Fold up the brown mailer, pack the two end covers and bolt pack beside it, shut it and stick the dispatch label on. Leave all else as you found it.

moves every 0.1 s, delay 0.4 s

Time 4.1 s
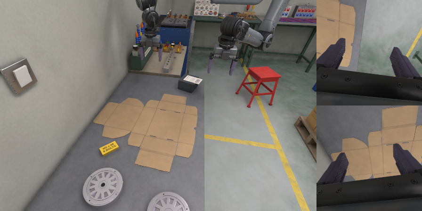C538 R490601482500600500598500479094e460503542 L576601441500600500598500479094e643577493

hold
L500500499
L500502495497501500500
L500504488493503499500
L501506480489505499500
L501508473485508499500
L502510469483510499500
L502511465481513499500
L502513463480516500500
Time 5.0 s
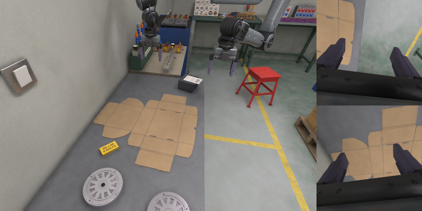C538 R490601482500600500598500479094e460503542 L576601438500600495597499477094e645577491

L505516463481518500500
L509520466484521499500e537487472
L515524471488522498500e540482470
L525529476492523497500e544478470
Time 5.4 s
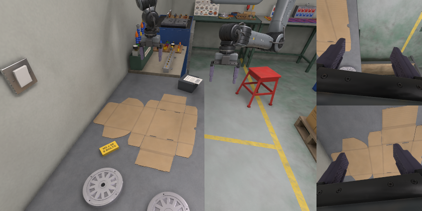C538 R490601482500600500598500479094e460503542 L576606425499595469593489464094e655576481

L537534481497522496500e546474473
L551537487503520495500e547471477
L563537493508518494500e546467481
L575535499512514493500e544466485
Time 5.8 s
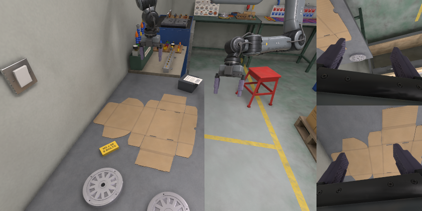C538 R489601482500600500598500479094e460503542 L580614410487585449577476441094e671570467

L584530504515509493500e542465489
L588523510517505493500e538466493
L588515514518501493500e534467497
L583507517518498493500e529470500
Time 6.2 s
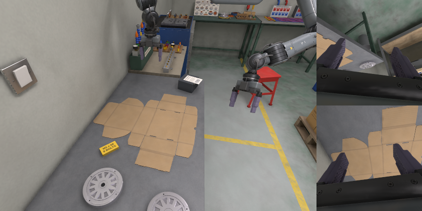C538 R490601482500600500598500479094e460503542 L601630403479587456554473420094e691557457

L575501519517495494500e525474502
L564498520515494495500e521478503
L551496518512495497500e516482503
L537495514509495498500e512486503
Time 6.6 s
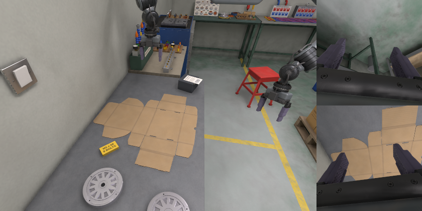C538 R490601482500600500598500479094e460503542 L639641407486597480544488411094e709542453

L524496510506496498500
L511498505503499499500
hold
hold
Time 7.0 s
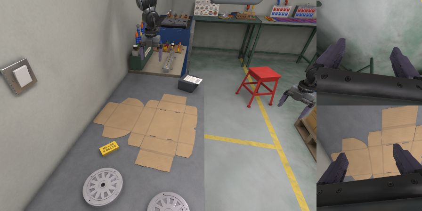C538 R490601482500600500598500479094e460503542 L668640414494600501550504414094e719531455

hold
hold
hold
R502502499500498500500
